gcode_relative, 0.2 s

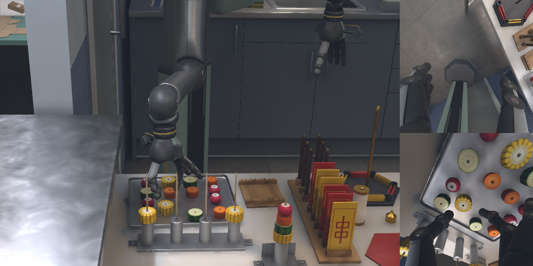R 335 -694 68, 11 -6 -99, 14 99 -5, 48, tips 0 -34 145, 23 102 129, 0 32 147, -23 102 129. L 481 -62 280, 0 0 -100, 0 -100 0, 126, tips 0 76 145, 23 -74 147, 0 -74 147, -23 -74 147. Base. Camera 1195 -1807 855, -52 75 -41, 82 57 2

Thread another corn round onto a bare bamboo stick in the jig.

T1 G91 G1 X0.0 Y-3.1 Z-0.6 A0.9 B0.2 C10.9 S48.6
